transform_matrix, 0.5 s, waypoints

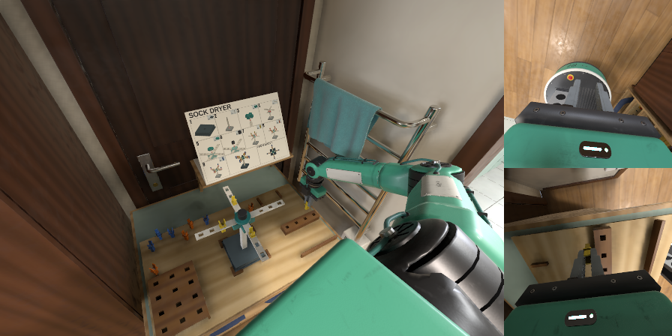R 467 -640 890, 0 0 -100, -99 14 0, 11. L 5 401 704, 0 0 -100, 100 3 0, 30. Base. Head -38 42. Camera 118 -54 1658, 59 -46 -66, -61 -79 0
right matrix: -0.137 -0.991 0.002 0.467 -0.991 0.137 0.001 -0.640 -0.001 -0.002 -1.000 0.890; gripper: 0.011
left matrix: -0.028 1.000 -0.002 0.005 1.000 0.028 -0.001 0.401 -0.001 -0.002 -1.000 0.704; gripper: 0.030
base: 0.000 0.000 0.000
head: -0.656 0.725

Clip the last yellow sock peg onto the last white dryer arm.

right matrix: -0.168 -0.986 0.004 0.475 -0.986 0.168 0.007 -0.528 -0.007 -0.002 -1.000 1.048; gripper: 0.007
head: -0.655 0.726
